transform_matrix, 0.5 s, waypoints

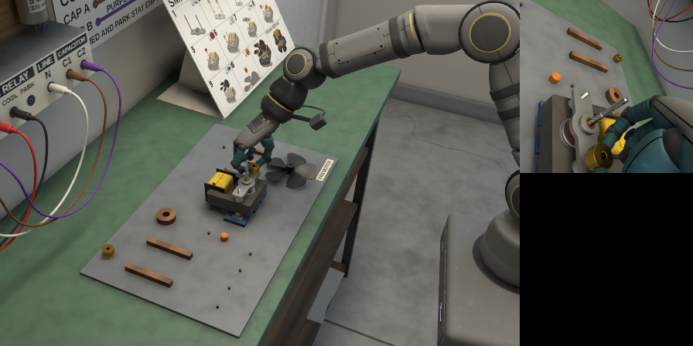R 551 -56 934, 0 0 -100, 77 64 0, 7, tips 11 25 91, 17 51 92, 5 37 59. Base. Camera 339 749 1608, 18 -75 -63, -96 -26 3
matrix: -0.639 0.769 -0.003 0.551 0.769 0.639 0.003 -0.056 0.004 -0.001 -1.000 0.934; gripper: 0.007; thumb: 0.011 0.025 0.091; index: 0.017 0.051 0.092; middle: 0.005 0.037 0.059
base: 0.000 0.000 0.000

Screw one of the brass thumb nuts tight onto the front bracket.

matrix: -0.640 0.769 -0.003 0.551 0.769 0.640 0.003 -0.055 0.005 0.000 -1.000 0.934; gripper: 0.013; thumb: 0.016 0.022 0.091; index: 0.014 0.056 0.092; middle: 0.005 0.037 0.060
